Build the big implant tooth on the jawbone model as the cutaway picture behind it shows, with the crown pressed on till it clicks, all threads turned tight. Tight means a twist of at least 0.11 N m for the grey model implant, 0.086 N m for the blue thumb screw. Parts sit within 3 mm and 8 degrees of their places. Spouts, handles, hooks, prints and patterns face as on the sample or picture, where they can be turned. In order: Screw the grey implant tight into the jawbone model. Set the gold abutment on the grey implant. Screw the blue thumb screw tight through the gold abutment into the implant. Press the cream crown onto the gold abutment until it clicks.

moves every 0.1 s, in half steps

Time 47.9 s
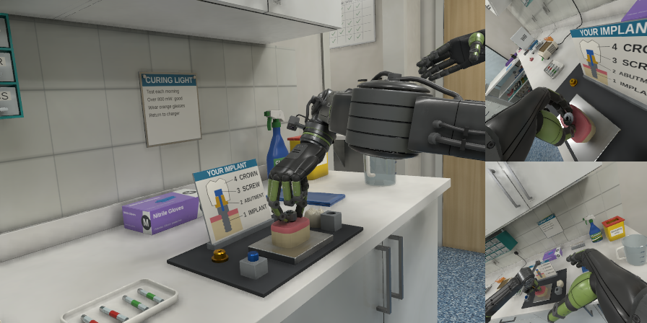C508 R613481468425545451446502584096t515488623i521606624m504606625r487607622l472604602e702525473 L516550431500600500585500552021t515473624i524436625m506437625r490460566l479461559e542505368

L499498498500558500500t501493498i499502499m500503498r500500497l500500497e479474453
L499498496502592499500l501500497
L501498494502606499500t500493499i500504499m500504499r500500497l501500497
L499496496502610499500r500500497l501499498
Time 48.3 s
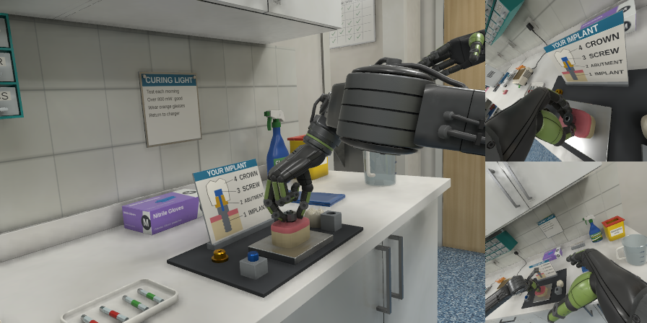C508 R613482468425545451446502584096t515488623i521606624m504606625r487607622l472604602e702525473 L516550431500600500600500505019t516471624i523435625m506438625r490460563l479461556e535502353

L500498497502610499500t499492498i499506499m500505499l500500498
L500498497502606499500t499491497r500500497l500500498
L500498497502600499500l500500498e487518438
L500498497502594499500t499492498i499507498r500499497l500499498
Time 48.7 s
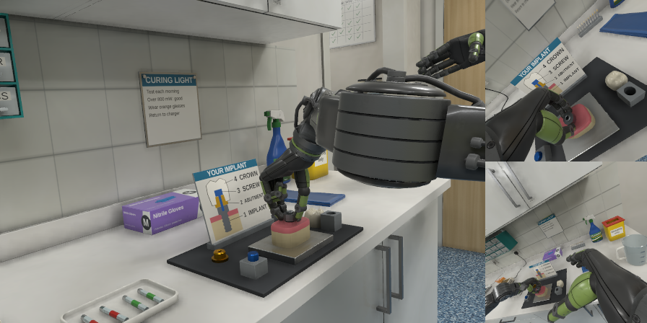C508 R612482468425545451446502584096t515488623i521606624m504606625r487607622l472604602e702525473 L516550431500600500565500424018t516470624i524435626m506438625r490460559l479461553e530506336

L500498497502588499500t498492498
L502498499502586499500l500499499
L500498497502586499500r500499499l500499499
L500498497502586499500
